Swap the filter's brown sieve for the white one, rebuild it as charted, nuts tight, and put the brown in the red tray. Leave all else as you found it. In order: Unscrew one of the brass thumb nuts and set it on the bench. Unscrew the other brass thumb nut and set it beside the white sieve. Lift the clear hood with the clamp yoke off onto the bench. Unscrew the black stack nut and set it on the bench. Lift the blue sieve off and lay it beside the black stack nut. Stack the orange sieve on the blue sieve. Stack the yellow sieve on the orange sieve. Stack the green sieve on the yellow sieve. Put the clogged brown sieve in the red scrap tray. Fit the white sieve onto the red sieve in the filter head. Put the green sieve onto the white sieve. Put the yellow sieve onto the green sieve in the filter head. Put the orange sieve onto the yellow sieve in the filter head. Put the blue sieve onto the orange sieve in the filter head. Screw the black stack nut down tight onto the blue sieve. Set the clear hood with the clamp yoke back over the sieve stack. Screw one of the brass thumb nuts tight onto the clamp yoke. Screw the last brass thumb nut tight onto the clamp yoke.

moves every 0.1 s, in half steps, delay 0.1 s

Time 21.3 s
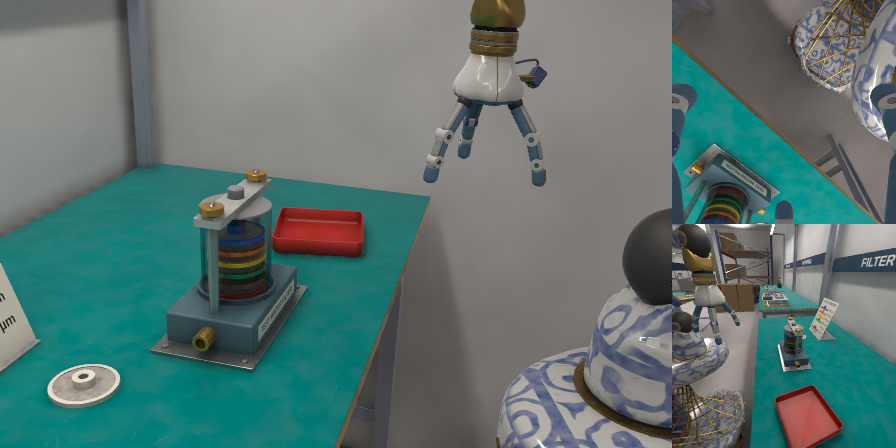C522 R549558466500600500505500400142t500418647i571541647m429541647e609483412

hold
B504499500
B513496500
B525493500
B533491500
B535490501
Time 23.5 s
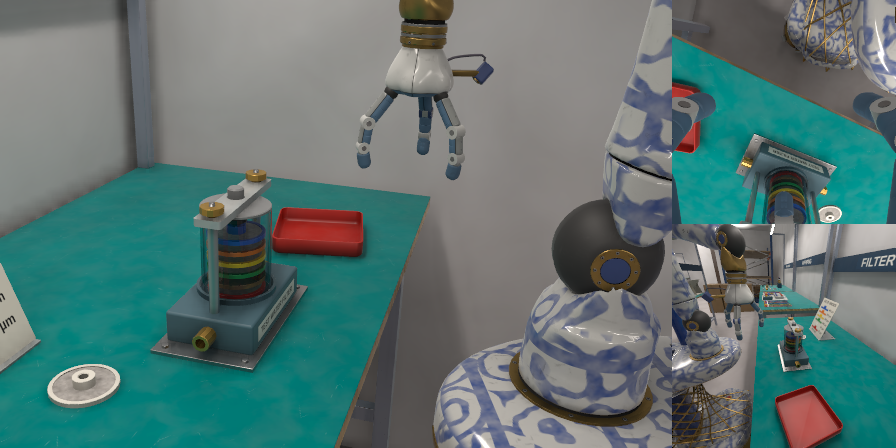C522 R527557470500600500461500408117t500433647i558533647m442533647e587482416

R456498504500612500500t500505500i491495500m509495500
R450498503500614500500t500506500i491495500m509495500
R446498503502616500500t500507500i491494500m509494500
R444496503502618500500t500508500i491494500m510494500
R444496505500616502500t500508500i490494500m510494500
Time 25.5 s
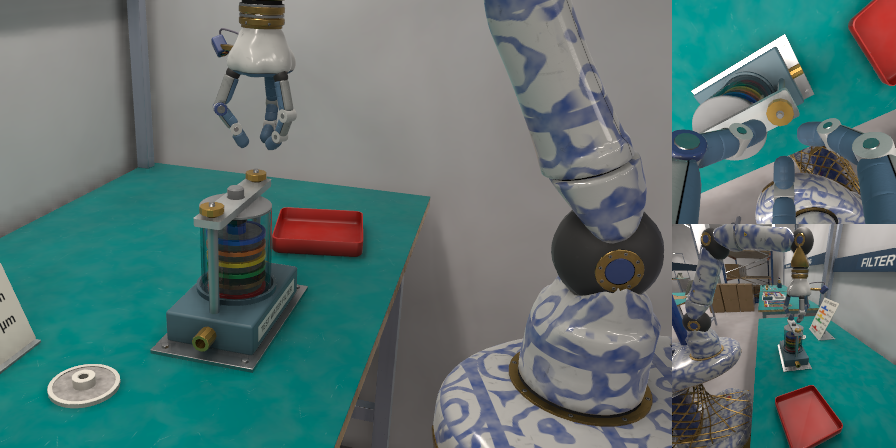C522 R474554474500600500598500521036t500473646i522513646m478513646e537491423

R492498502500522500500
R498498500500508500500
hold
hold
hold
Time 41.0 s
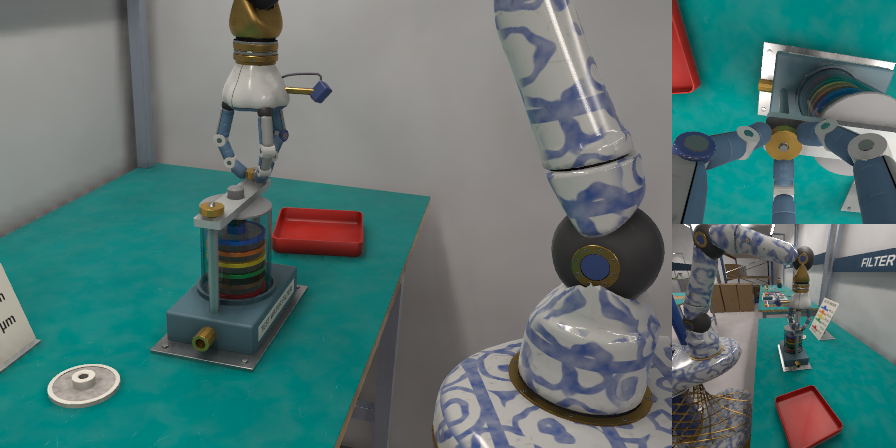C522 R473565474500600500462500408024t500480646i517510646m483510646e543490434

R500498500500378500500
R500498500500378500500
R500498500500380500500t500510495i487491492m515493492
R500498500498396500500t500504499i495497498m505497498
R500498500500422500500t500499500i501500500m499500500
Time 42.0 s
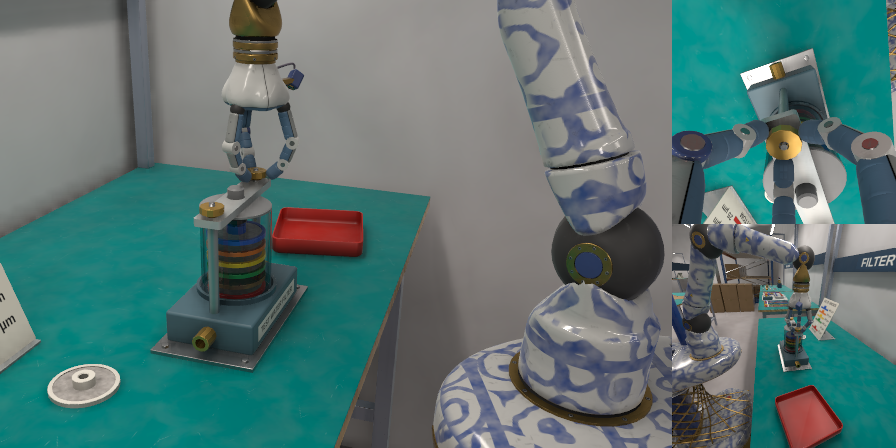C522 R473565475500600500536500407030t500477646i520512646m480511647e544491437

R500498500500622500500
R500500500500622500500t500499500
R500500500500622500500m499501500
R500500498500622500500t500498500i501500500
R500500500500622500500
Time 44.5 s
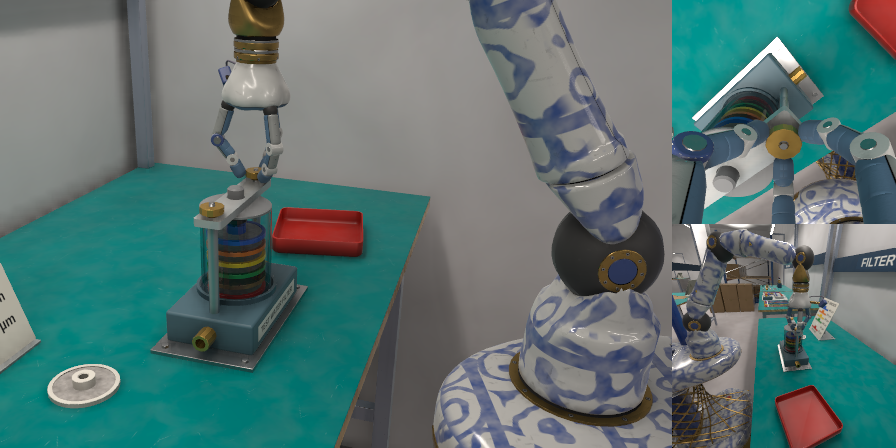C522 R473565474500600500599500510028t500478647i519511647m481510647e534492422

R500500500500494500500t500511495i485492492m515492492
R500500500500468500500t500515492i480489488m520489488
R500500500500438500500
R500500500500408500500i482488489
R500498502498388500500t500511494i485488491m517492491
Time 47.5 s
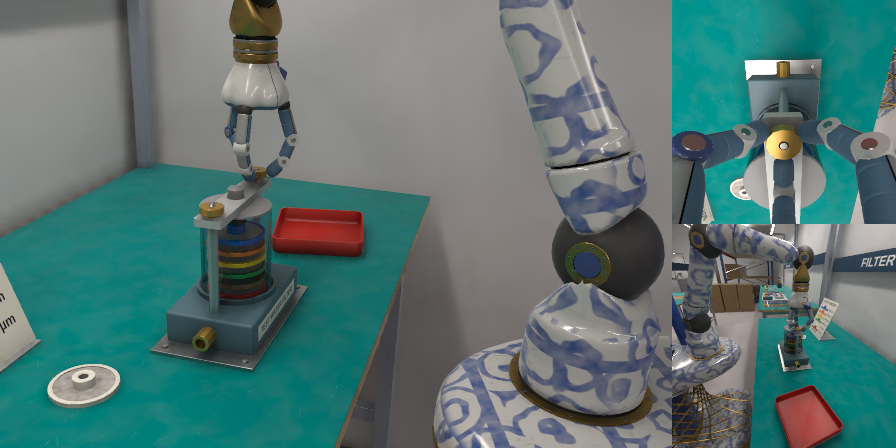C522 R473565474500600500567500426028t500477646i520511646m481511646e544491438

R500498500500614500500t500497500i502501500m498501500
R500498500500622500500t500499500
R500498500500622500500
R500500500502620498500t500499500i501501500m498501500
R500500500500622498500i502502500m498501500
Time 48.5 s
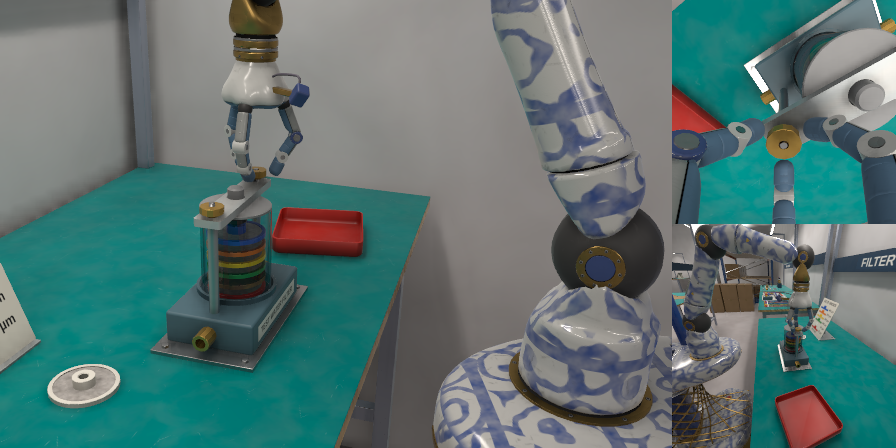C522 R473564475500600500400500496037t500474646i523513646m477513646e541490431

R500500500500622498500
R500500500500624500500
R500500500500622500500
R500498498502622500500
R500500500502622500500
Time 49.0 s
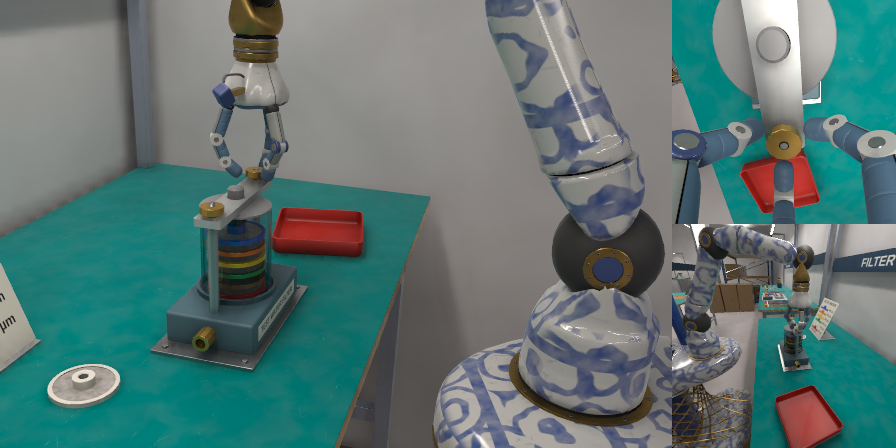C522 R473564474500600500444500583037t500474646i523513646m477513646e539491429

R500500500500622500500
R500500500500624500500
R500500502500622500500
R500500500500622500500
R500500500500622500500
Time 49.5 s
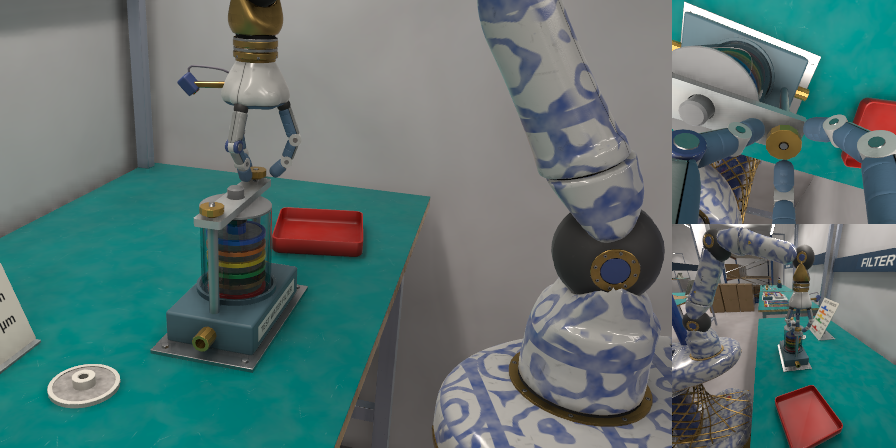C522 R473565475500600500550500587037t500474646i523513646m477513646e537491425

R500500500502618498500t500501500i498499500m502499500
R500500500502604498500t500503500i496498500m504498500
R500502500500582500500e498500496
R502502500500548500500t500503500i496498500m504498500
Rt500503500i496498500m504498500
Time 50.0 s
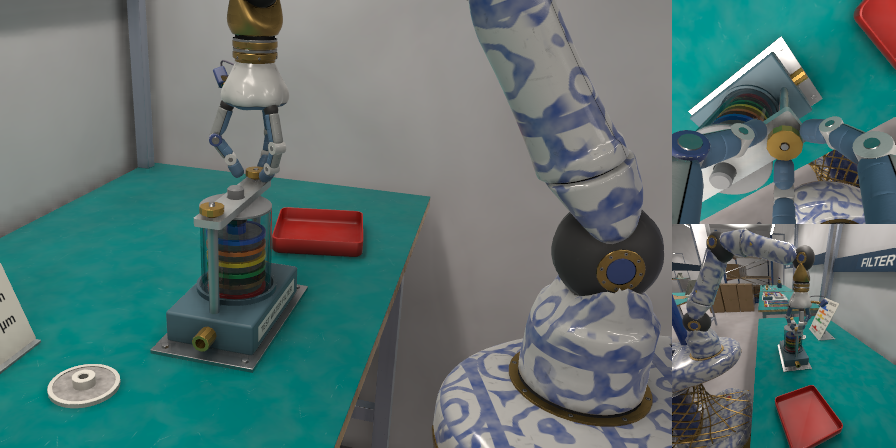C522 R473565475500600500599500513031t500476646i520511646m480512646e534492423

Rt500503500
Rt500504500m500500501
R500500500500494500500t500502499i495497498m505497498
R500500500500470500500t500508496i488493493m513492493
R500500500500440500500t500514493i481489489m520488488
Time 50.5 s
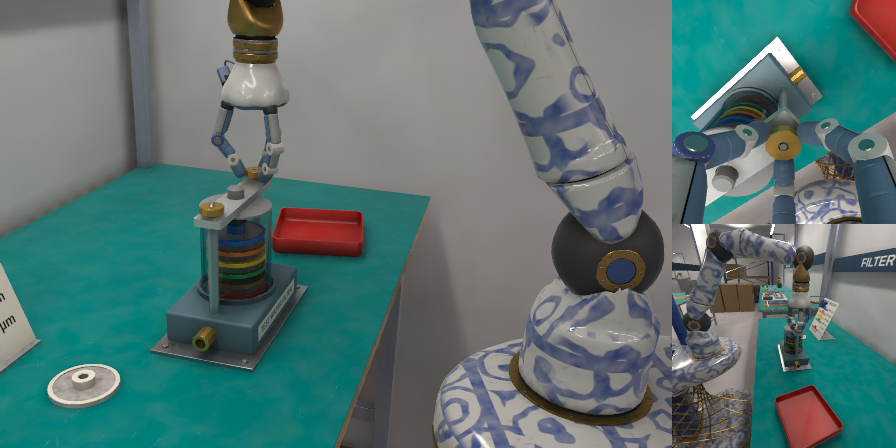C522 R473565475500600500598500519025t500479646i517510646m482510646e535492423

R500498500500410500500i481489489
R500498500500392502500i482489490
R500498500498386502500m519490489
R500498498498384500500
R500498498500382500500
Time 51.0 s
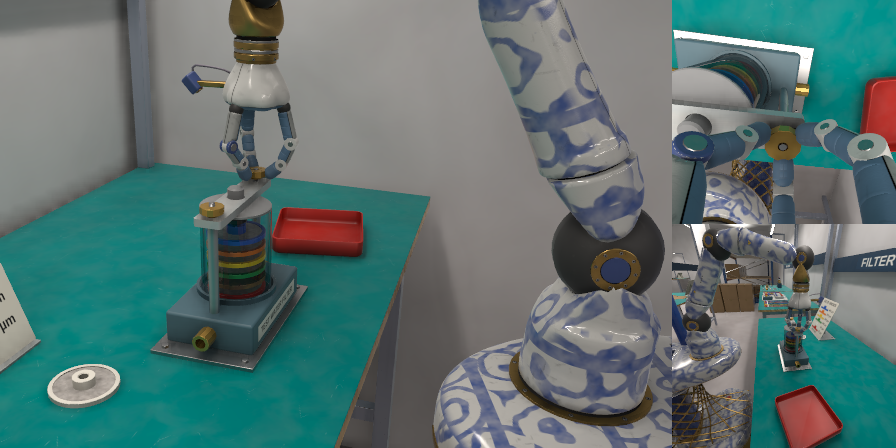C522 R473565475500600500551500586023t500479645i516510646m483509646e537491425

R500498498500382500500
R500498498500382500500
R500498500498382500500
R500498500498382500500
R500498500500384500500
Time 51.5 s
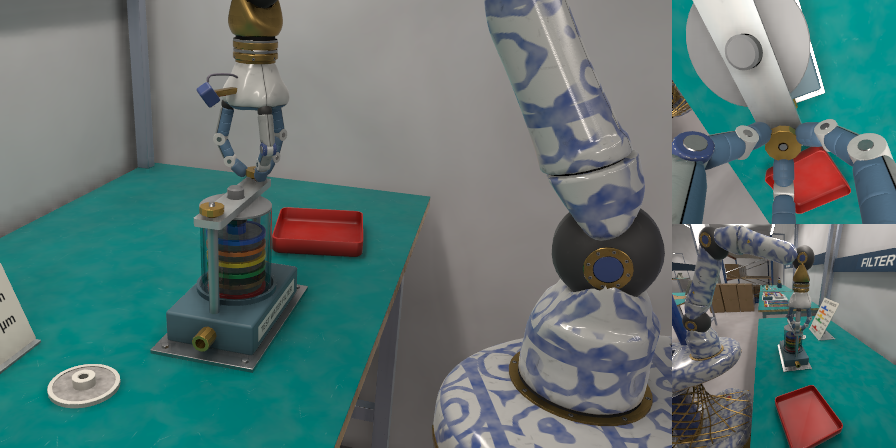C522 R472565475500600500439500579023t500480645i516510646m483510646e539491429

R502498500500382500500
R502498500498382500500
R502498500498382500500
R500498500500384500500
R500498500500382500500
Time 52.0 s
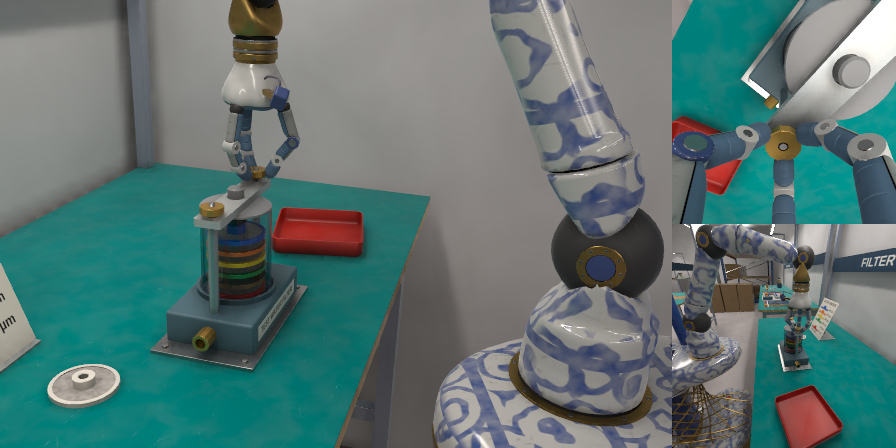C522 R472565474500600500401500484023t500480645i516510646m483510646e541490432

R500498500500382500500
R502498500500380500500
R502498500500382500500
R500500500498382500500
R500500500498384500500
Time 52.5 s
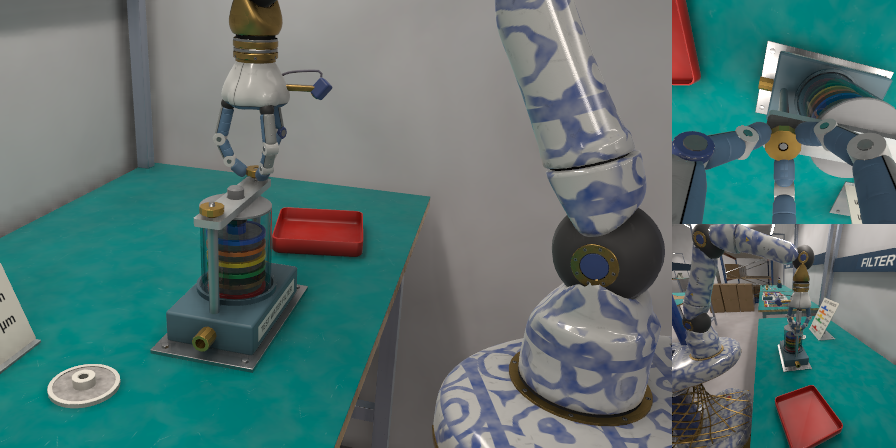C522 R473565474500600500458500409023t500480645i517509646m483510646e543490434

R500500502500382500500
R500498500500382500500
R500498500500382500500
R500500500500388502500
R500500500500414502500
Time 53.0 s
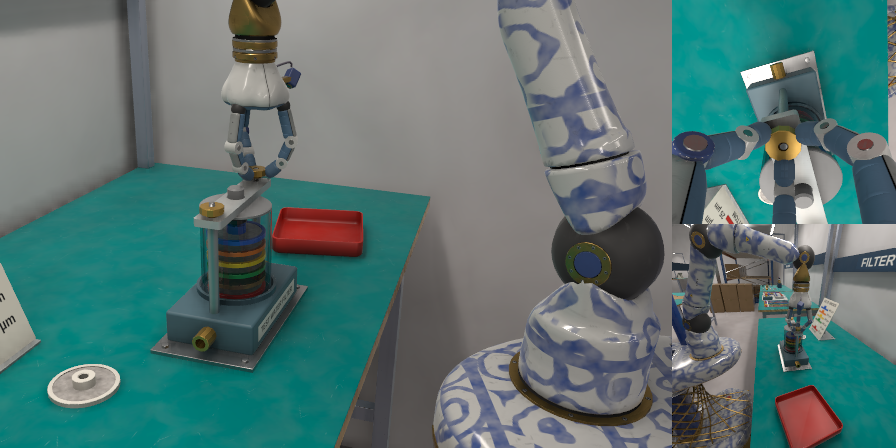C522 R473565474500600500567500426023t500480645i517509646m483510645e545490438

R500500500498440500500e507504518
R498502500498454498500e518512547
R498498500500468500500e525514555
R500492502500484502500
R500486500
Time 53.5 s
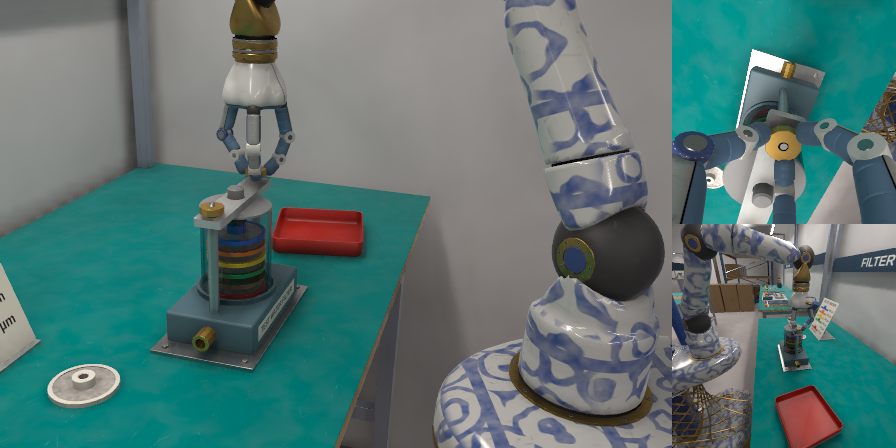C522 R473564475500600500590500456023t500480645i517509646m484510645e548492445

R498482500
R500480500
R500478500
R500482500
Rm518490490
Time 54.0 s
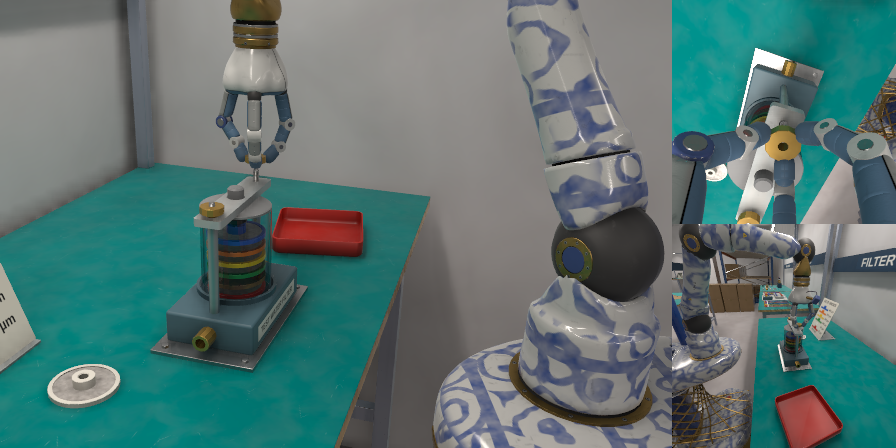C522 R473559475500600500590500456023t500480645i517509646m484510645e549492446

hold
hold
R500496500
R500492498500504500500
R504492494500520500500
R511494489500540500500
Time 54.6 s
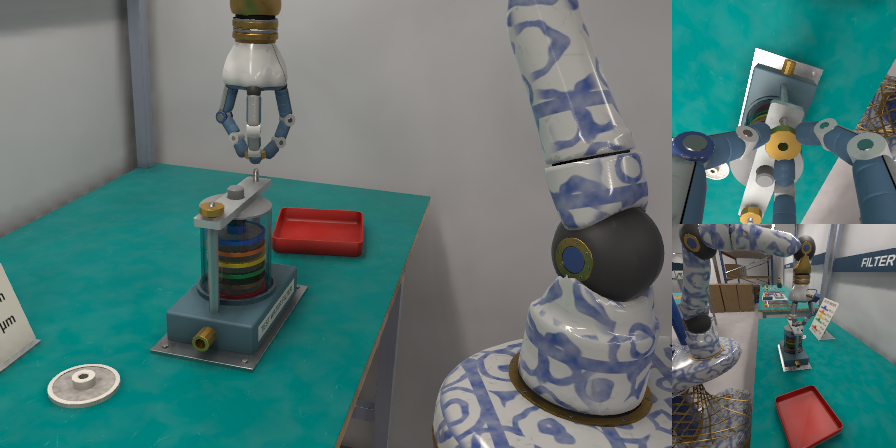C522 R473558474500600500589500454023t500480645i517509646m484510645e549492446

R521496481500568500500
R530496472500592500500
R536498464502606498500
R542502458500612498500
R544506456500612500500
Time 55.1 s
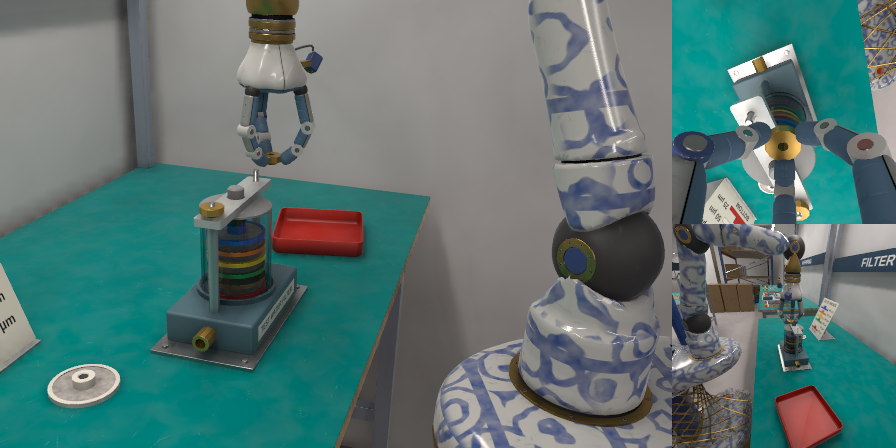C522 R480558467500600500533500406023t500480645i517509646m484510645e553487437

R546508454500614500500
R546514454500614498500
R544520456500612498500t500514494m517489491
R544532454500614500500
R544542456500614500500
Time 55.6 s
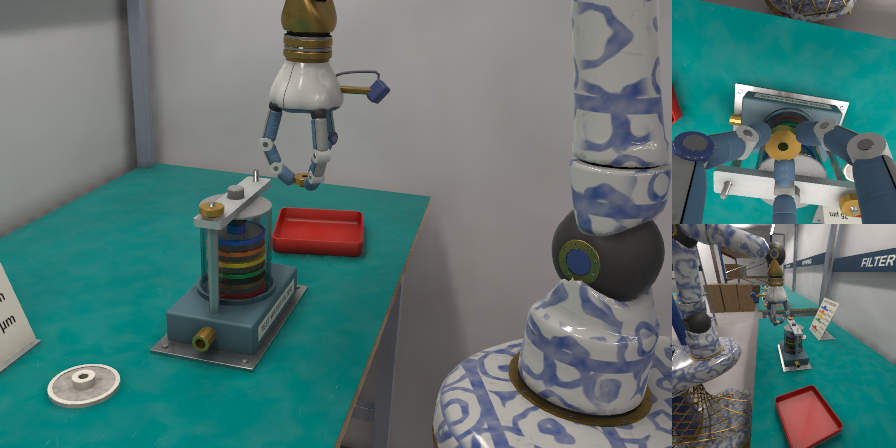C522 R493563454499600501428500430023t500479645i517509646m483510646e565482420

R540552462498612498500
R532558468498604498500
R523562475500582500500
R517566485500556500500
R508576494500528500500
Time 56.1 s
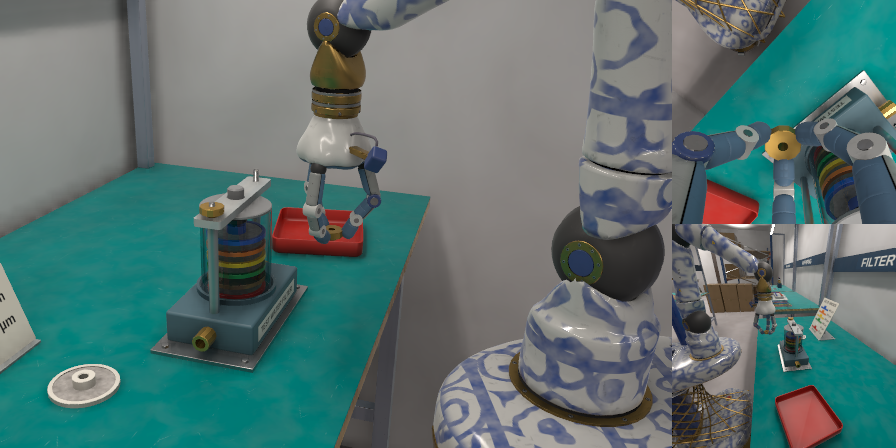C522 R500577447500600500400500501023t500479646i517509646m483510646e568481415

R502592498500510500500
R500600498500502500500e457510556
R500604500
R500594500
R500578498
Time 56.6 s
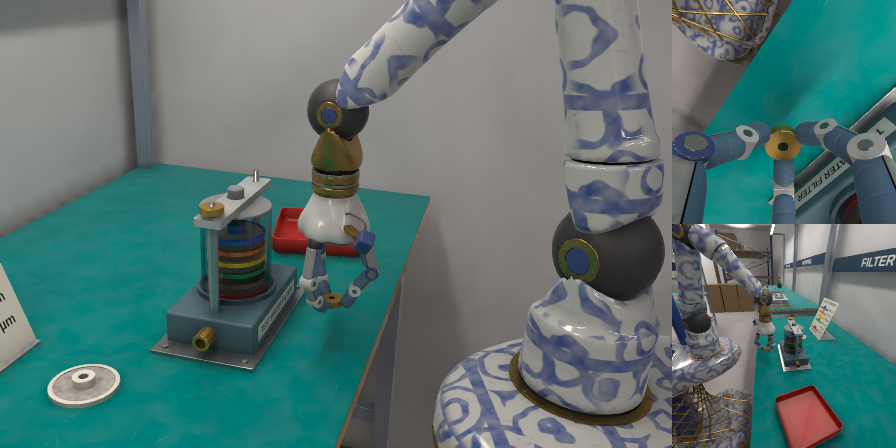C522 R501603446500600500401500510023t500480646i517509646m483510646e559484427

R502548500
R500524500t500511495i486493493m514492493
Rt500504499i495497498m505497498
R500500500t500499500i501500500m499500500
Rt500499500i501500500m499501500
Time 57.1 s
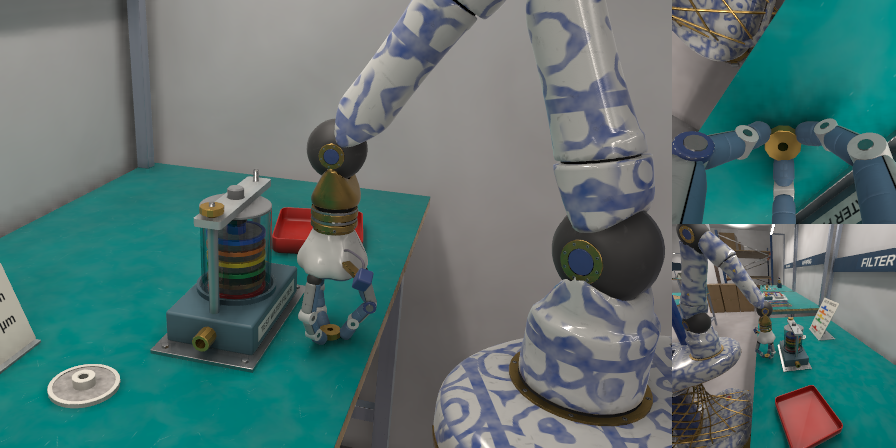C522 R501612446500600500400500510025t500479646i518510646m482510646e552487434

Rt500498500i501501500m499501500
Rt500498500i502501500m498501500
Rt500495500i505503500m495503500
R500498500t500495500i506504500m494503500
R500492500t500497500i504503500
R500482500m498501500
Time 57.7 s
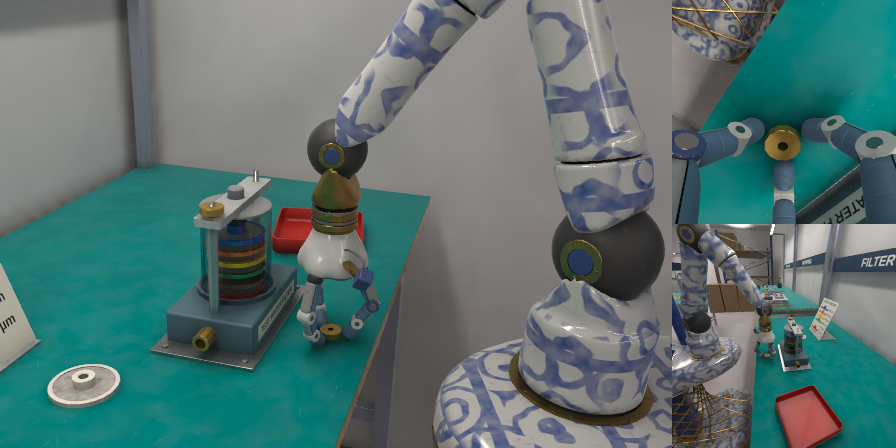C522 R501612446500600500400500510038t500473646i523513646m477513646e552487434

R500458500
R500428500
R500406500
R500396500
R498396502498502500500
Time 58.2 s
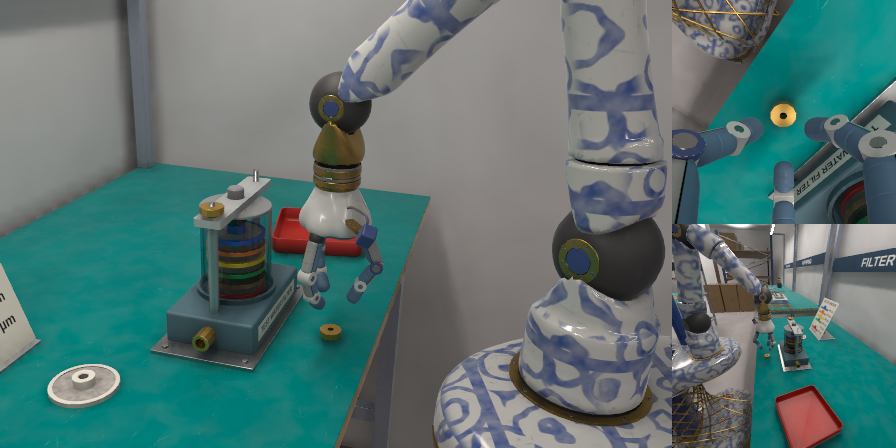C522 R501595446500600500400500510039t500472646i524514646m476514646e560483425

R496402500498506500500
R490412499500524498500
R480422497500550498500
R466430494500578498500
R454434492500600500500
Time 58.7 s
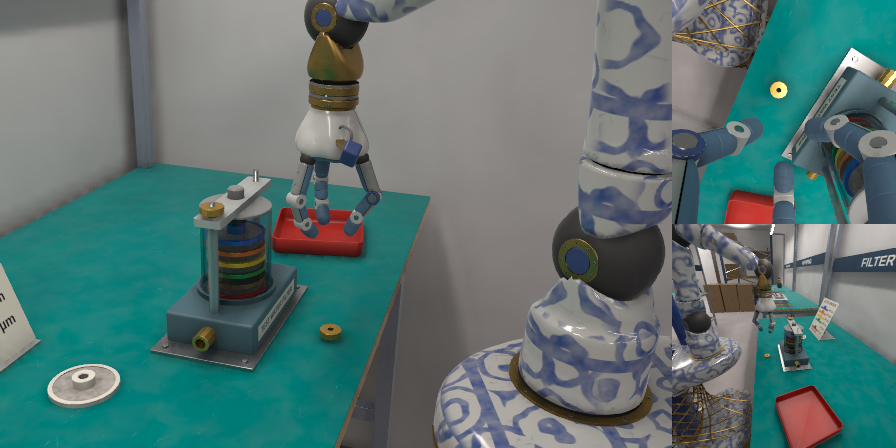C522 R498571446500600500406500535039t500472646i524514646m476514646e569481415

R445444489500612500500
R437454487500618500500
R433470486500616500500
R435484486500614500500
R437492487500616500500
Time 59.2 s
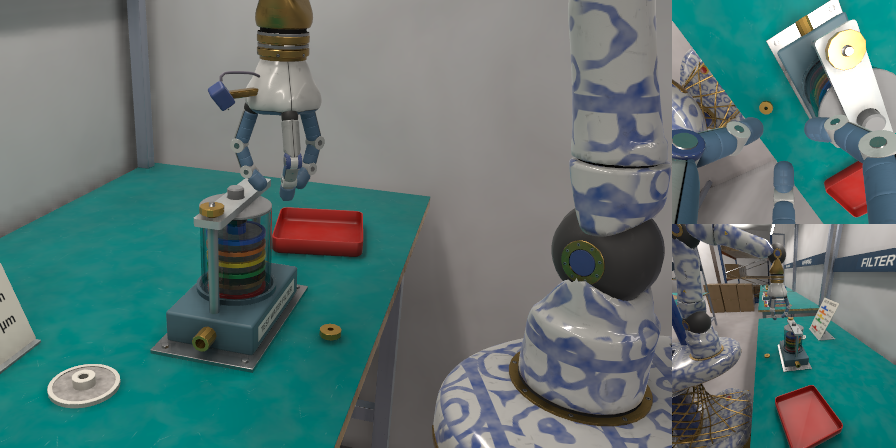C522 R483559442500600500481500598039t500472646i524514646m476514646e561482421

R435496484502618500500e450518533
R441496487502614500500
R447496489502612502500
R456498490502598502500
R470498494502576502500
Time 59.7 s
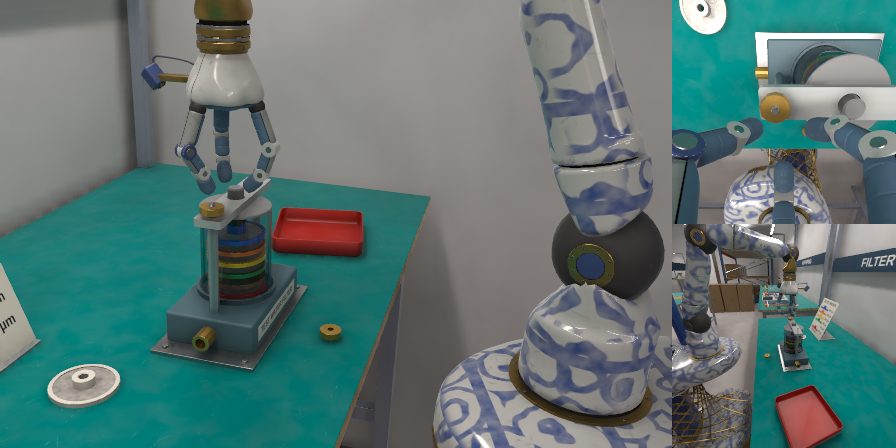C522 R467558439501600500575500566039t500472646i524514646m476514646e548487428

R484498497500548502500
R494498498500520502500
R498498500500504500500
hold
R500500500500500500500
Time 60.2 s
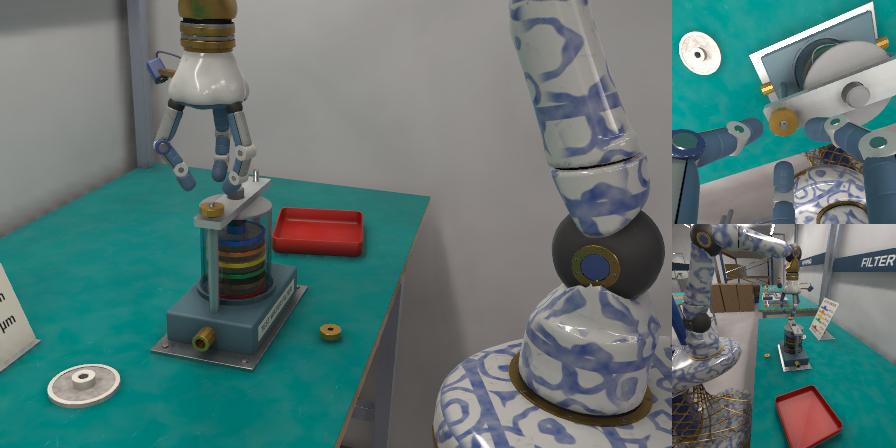C522 R464557438500600500591500541039t500472646i524514646m476514646e544488428

hold
hold
R500506500
R500518500
R500530500
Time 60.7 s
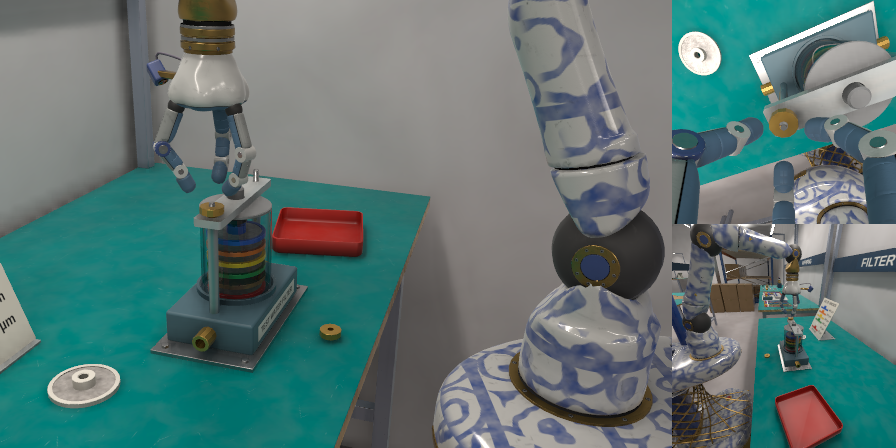C522 R464558438500600500591500541039t500472646i524514646m476514646e544488428

R500536500
R502532500t500504500i497498500m504498500
R500520500
R500508500
Rt500504500i497498500m504498500
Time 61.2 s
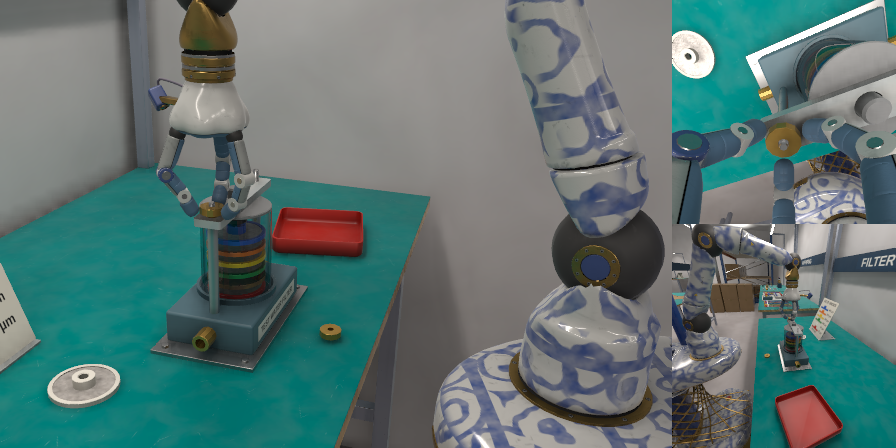C522 R464566438500600500591500541033t500476646i522513646m479512646e543489429

Ri497498500
R500500500t500504500i497498500m504498500
Rt500500501m501500500
R500500500500478500500t500505498i493496497m506496497
R500500500500446500500t500511495i487492493m512493493e501502512
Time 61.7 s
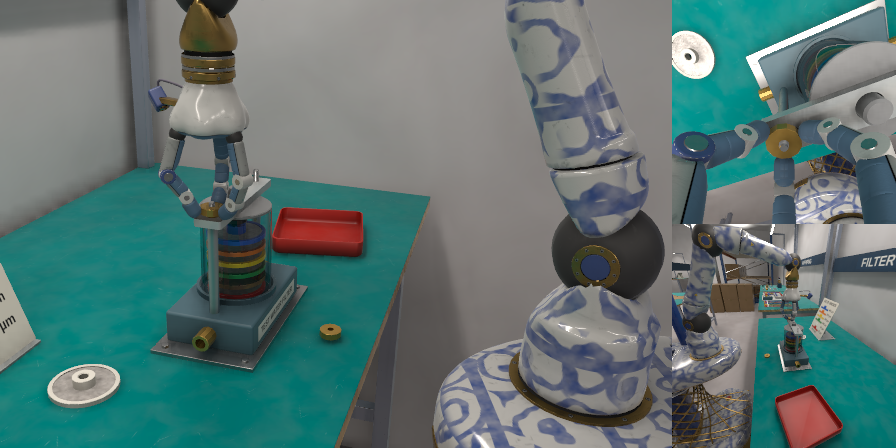C522 R464566438500600500590500543027t500478647i519511646m482511646e543489429

R500500500500416500500t500514493i484490491m516491491
R500500500500392500500t500512494i487490492m515493492
R500498500498380500500t500511495i488490493m514494493
R500498500498378500500t500512495i486489492m516492492
R500498500500378500500t500514494i484487491m518491491e503504522
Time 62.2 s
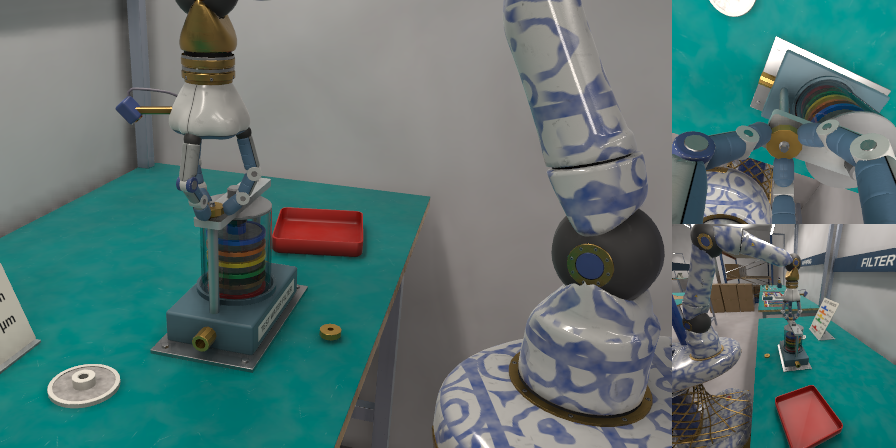C522 R464566438500600500524500597024t500480646i517511645m483509645e544489432

R500498500500378500500
R500500500498378500500i484487490
R500498498498376500500
R500498498500378500500e501508526
R500500498500378500500
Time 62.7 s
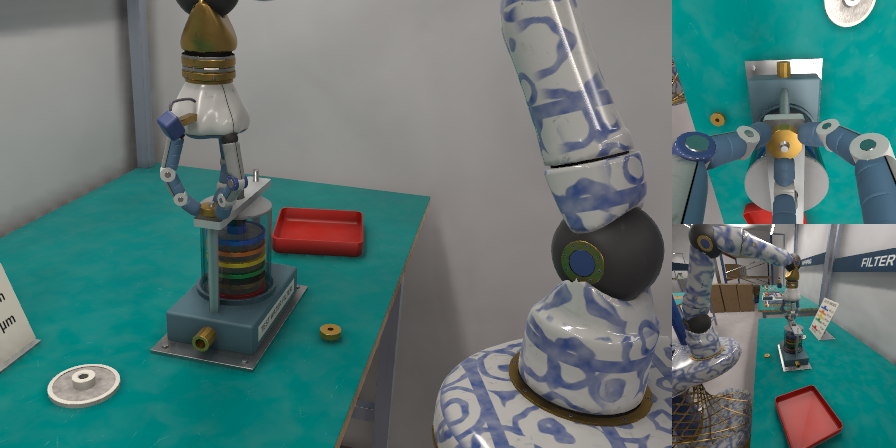C522 R464566438500600500416499555023t500480646i517511645m484510646e544491439

R502500498498380498500
R502500498498378498500
R502500498500378500500e500514534
R502500498500376500500
R502500498500376498500
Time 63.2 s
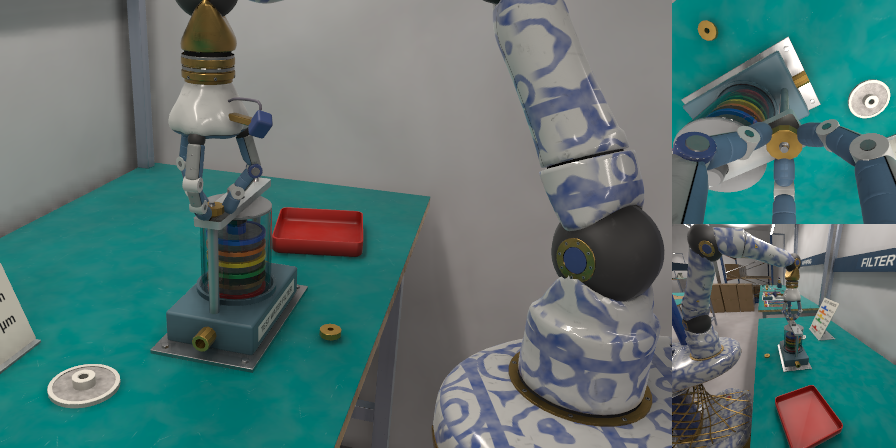C522 R464566438499600500409500459023t500480646i517511645m483510646e545493445

R502500498498378498500e496522540
R502500498498378498500
R502500498498376500500
R502500498500378500500e494530542
R502500500500378500500t500514493i485487491m518491490
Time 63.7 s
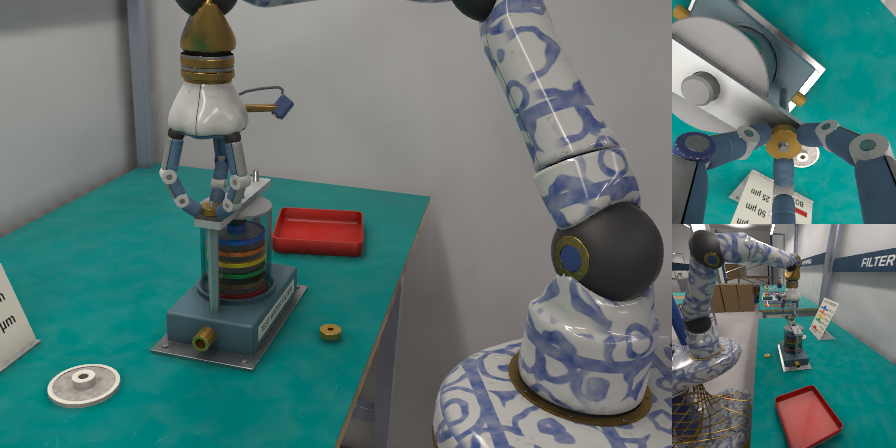C522 R464566438500600500498500400023t500480646i517511645m483509646e544499455

R502500500500376498500
R502500500500378498500t500513494i486489492m516492491e486536537
R500500500500390500500t500506498i494495497m508496497
R500500500500412500500t500501500i500501500m500500501
R500500500500466500500t500499500i501501500m499501500
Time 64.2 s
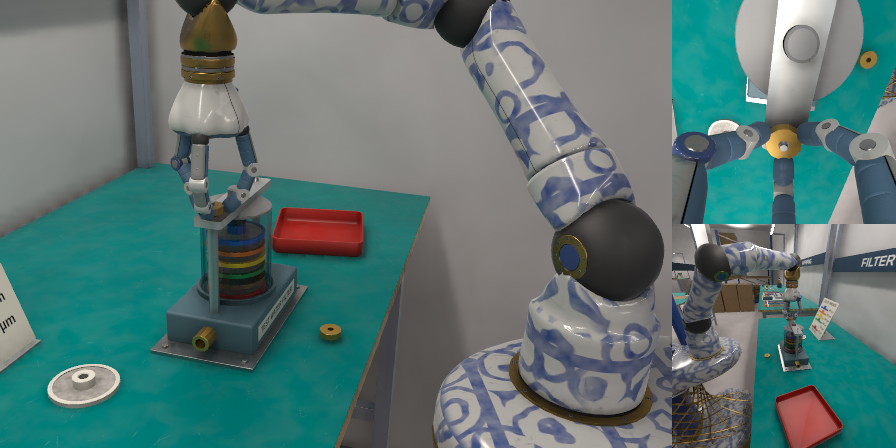C522 R464566438500600500589500455025t500479646i518511646m483509646e540509466

R500500500500530500500t500499500m498501500
R502498500500580500500t500498499i501500499m498501499e507480480
R500498500500606500500t500497500i503501500m497501500
R500498500500620500500t500497500
R500498500500622500500t500498500i502501500m497501500
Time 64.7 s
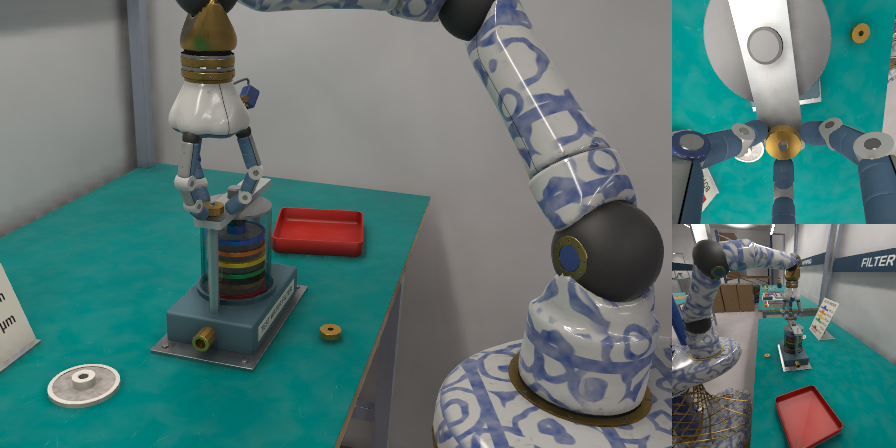C522 R464565438500600500551500414031t500476646i520512645m480511646e542505462

R500498500500622500500t500498500i501501500m498502500e508468462
R500498500500622500500i501501500m498502500
R500500500500624500500i502501501
R500500500502622500500m499501501e504478462
R500498500502620500500
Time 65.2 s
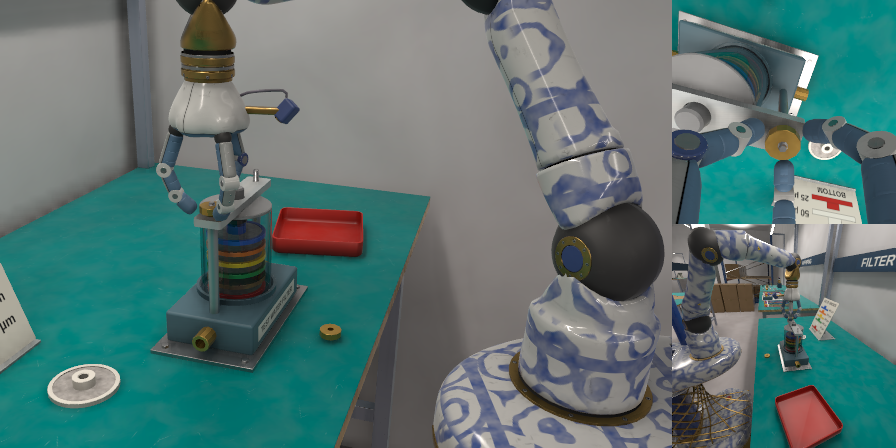C522 R464565438500600500444500417037t500473646i522513646m477513646e544496451

R500498502500622500500
R500498500500624500500e502486468
R500500500500622500500
R500500500502622500500
R502500500502622500500
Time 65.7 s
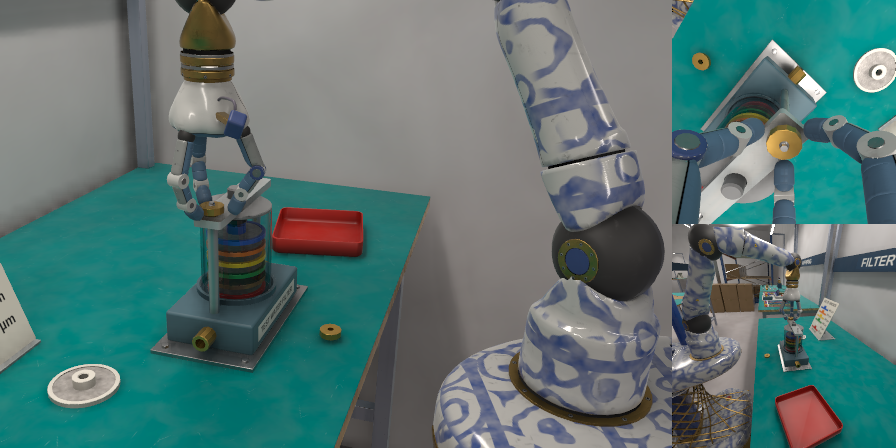C522 R464565438500600500401500514037t500473646i523514646m477514647e544492442

R500500500500622500500e501492478
R500500500500620502500
R500498500502620500500
R502498500502622500500e499496482
R500500500500622500500
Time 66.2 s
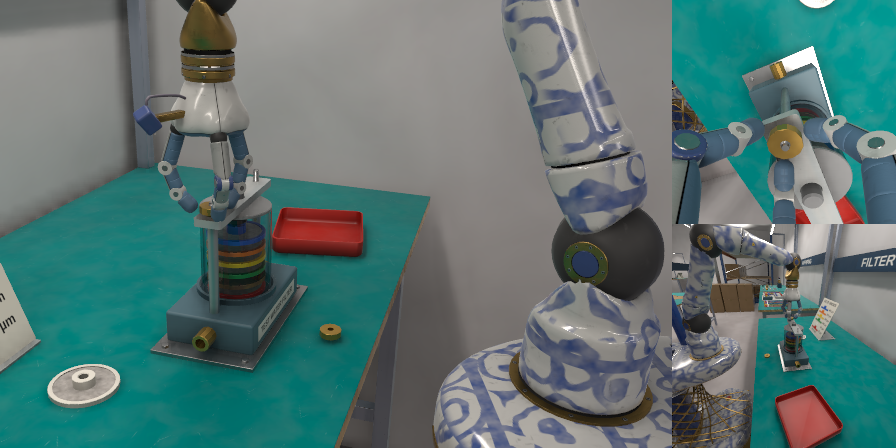C522 R464565438500600500470500595037t500473646i523514646m477514647e544490435

R500500500500620500500
R500500500502622500500
R500502500502622500500i500499500m501499500
R500500500502610500500t500504500i496497500m505497500
R500500500502590500500e500498496
